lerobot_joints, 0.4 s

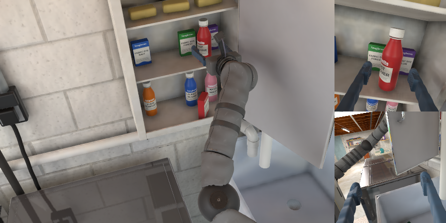R joints 20 45 65 141 -82 108 -26, 244 -287 98, 51 85 -7, 86 -52 -2, 124. L joints 112 9 -72 60 -149 60 28, 795 -26 292, 95 -31 -11, -31 -95 0, 78. Camera -21 583 816, 71 -37 -60, -53 -84 -11
{"right_j1.pos": 19.5, "right_j2.pos": 44.8, "right_j3.pos": 65.5, "right_j4.pos": 141.4, "right_j5.pos": -82.4, "right_j6.pos": 108.0, "right_j7.pos": -25.5, "right_grip.pos": 100, "left_j1.pos": 112.2, "left_j2.pos": 9.5, "left_j3.pos": -71.6, "left_j4.pos": 59.8, "left_j5.pos": -149.0, "left_j6.pos": 60.2, "left_j7.pos": 27.7, "left_grip.pos": 63}

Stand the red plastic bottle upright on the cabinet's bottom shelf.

{"right_j1.pos": 19.6, "right_j2.pos": 44.8, "right_j3.pos": 65.5, "right_j4.pos": 141.4, "right_j5.pos": -82.4, "right_j6.pos": 108.0, "right_j7.pos": -25.5, "right_grip.pos": 100, "left_j1.pos": 111.5, "left_j2.pos": 1.6, "left_j3.pos": -69.4, "left_j4.pos": 43.3, "left_j5.pos": -144.0, "left_j6.pos": 52.1, "left_j7.pos": 21.0, "left_grip.pos": 63}
